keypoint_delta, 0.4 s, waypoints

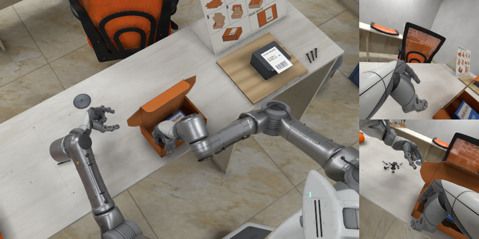R -72 1201 525, -12 96 -25, -61 13 78, 31, tips 13 18 134, 16 83 136, 7 47 80, -11 43 71. L -254 1186 635, 76 58 30, 37 0 -93, 31, tips 13 -18 134, 16 -83 136, 7 -47 80, -11 -44 71. Base. Camera 1302, -1 88 47, 100 1 0

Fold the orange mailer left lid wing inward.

R498523500504499497499500505t500500500i500500500m500500500r500500500 L502499500502501496498501505t500500500i500500500m500500499r500500499 B500500500
